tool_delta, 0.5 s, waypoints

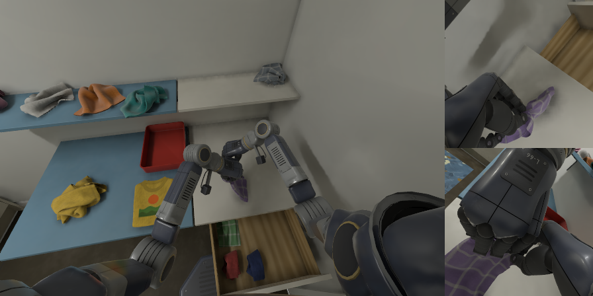R 34 633 401, -5 100 2, -100 -5 0, 0, tips 19 44 123, 20 59 124, 8 52 126, -13 50 121, -27 52 109. L 38 632 325, 2 98 17, -100 1 1, 0, tips 13 -33 124, 17 -47 124, 4 -46 126, -12 -47 122, -27 -49 109. Base. Head -10 52. Camera 1549, 0 79 61, 100 0 0

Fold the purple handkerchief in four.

R501523517499500500500t502536478i500481492m497487493r500500500l500500500 L503524516500500500500t504481494i502511495m501506497r500500500l500500500 B499500500
